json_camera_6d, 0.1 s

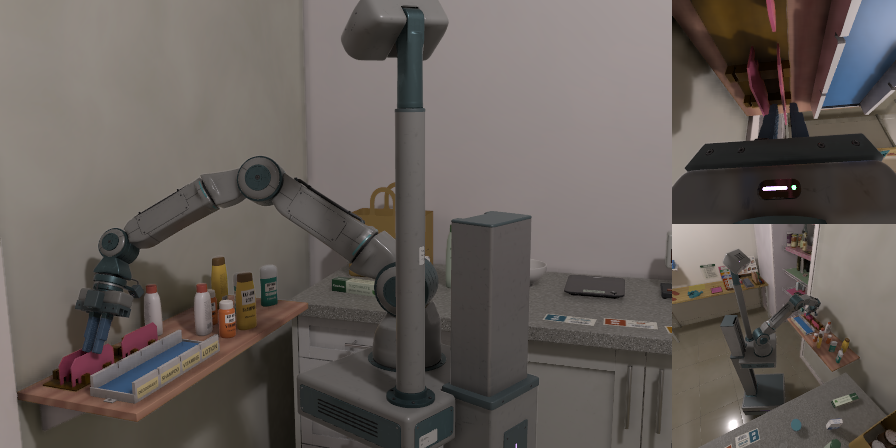R -515 261 1492, -16 94 -29, 92 4 -38, 16. Base. Camera 1501, -2 -98 -17
{"arm": {"position": [-0.515, 0.261, 1.492], "rotation": [0.345, 0.331, 0.878, 0.925, 0.041, -0.378], "gripper": 0.016}, "base": [0.000, 0.000, 0.000]}

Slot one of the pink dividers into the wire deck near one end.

{"arm": {"position": [-0.514, 0.273, 1.494], "rotation": [0.345, 0.331, 0.878, 0.925, 0.041, -0.378], "gripper": 0.016}, "base": [0.000, 0.000, 0.000]}
